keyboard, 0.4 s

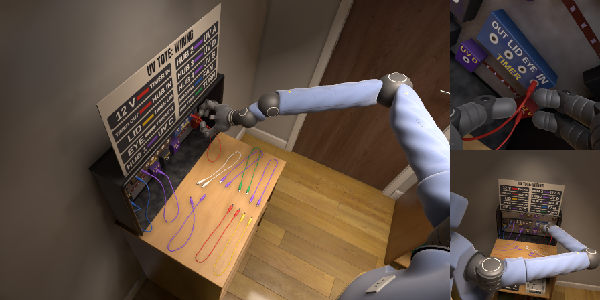R -37 931 881, -68 56 47, 3 -62 79, 20, tips 0 -22 159, 15 20 160, -15 21 160. Base. Camera 1132, 5 79 61, 100 -7 0

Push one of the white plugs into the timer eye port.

> d51 r22 s38 k3 q15 l15 x1
